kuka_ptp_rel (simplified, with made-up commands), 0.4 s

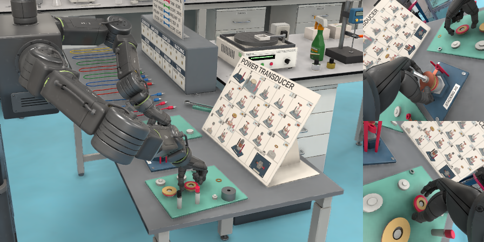R joints 67 70 -102 118 31 -38 57, 450 -246 25, 0 0 -100, 94 34 0, 51, tips 13 7 105, 20 71 105, 5 71 105, -9 34 55, -18 33 50. L joints 85 21 -113 117 34 -66 93, 426 -29 71, -2 -1 -100, -92 38 2, 20, tips 14 -16 91, 14 -61 92, 6 -37 54, -8 -35 49, -18 -34 44. Torso joints 784. Base. Camera 9 -1325 753, 32 85 -41, 94 -35 2

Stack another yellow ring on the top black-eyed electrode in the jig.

R: PTP_REL {A1 -0.08, A2 -0.07, A3 -0.01, A4 -0.10, A5 -0.10, A6 0.06, A7 0.07}
R: GRIP(50.1)
R: SET_thumb({thumb_x 0.0, thumb_y 2.6, thumb_z 0.0})
R: SET_index({index_x 0.0, index_y -2.6, index_z 0.0})
R: SET_middle({middle_x 0.0, middle_y -2.9, middle_z 0.0})
L: PTP_REL {A1 -0.09, A2 -0.04, A3 -0.14, A4 -0.11, A5 -0.17, A6 0.11, A7 0.08}
L: GRIP(5.0)
L: SET_index({index_x -0.8, index_y -1.5, index_z 0.5})
